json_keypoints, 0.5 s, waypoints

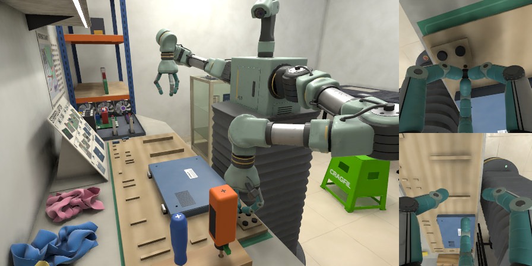R 351 -291 277, 0 0 -100, -86 52 0, 60, tips 0 -38 146, 33 19 147, -33 19 147. L 341 350 38, 0 0 -100, 97 25 0, 9, tips 0 13 133, 11 -7 133, -10 -6 132. Base. Camera 659 809 467, -37 -87 -33, -92 39 0
{"right": {"points": [351.3, -291.2, 397.3, 385.4, -311.7, 277.3, 317.1, -270.6, 277.3], "thumb": [0.0, -38.0, 146.4], "index": [32.9, 19.0, 147.0], "middle": [-32.5, 18.8, 146.6]}, "left": {"points": [341.2, 349.5, 158.2, 355.4, 353.2, 38.2, 327.0, 345.8, 38.2], "thumb": [0.0, 12.8, 132.5], "index": [11.4, -7.0, 132.6], "middle": [-10.3, -5.9, 132.3]}, "base": [0.0, 0.0, 0.000]}

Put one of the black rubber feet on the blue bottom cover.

{"right": {"points": [351.5, -291.9, 397.1, 385.7, -312.2, 277.1, 317.3, -271.0, 277.2], "thumb": [0.0, -37.7, 146.8], "index": [32.7, 19.0, 146.9], "middle": [-32.6, 18.9, 146.6]}, "left": {"points": [380.3, 259.1, 196.2, 390.4, 260.8, 76.2, 370.8, 257.0, 76.2], "thumb": [0.0, 8.0, 129.6], "index": [5.4, -2.9, 128.5], "middle": [-5.3, -4.0, 129.4]}}
